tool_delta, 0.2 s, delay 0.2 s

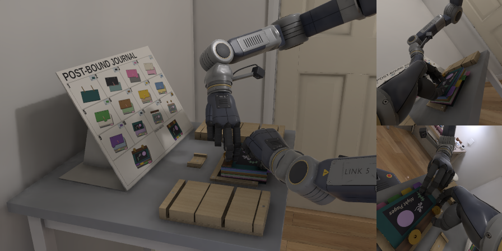R 88 354 785, 0 100 0, 7 0 -100, 42, tips 14 18 124, 24 75 125, 7 76 125, -10 40 66, -22 39 59. L 155 359 754, -18 70 69, 19 72 -67, 11, tips 15 -34 124, 23 -61 125, 6 -60 125, -10 -40 66, -21 -39 60. Base. Camera 414, -1 34 94, 100 3 0

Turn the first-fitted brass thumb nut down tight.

R500500506500500500492t501504500i500495500m500496500r500500500l501500500 L497507506498499500525t496525502i500500501m500500501r500500499l500500501
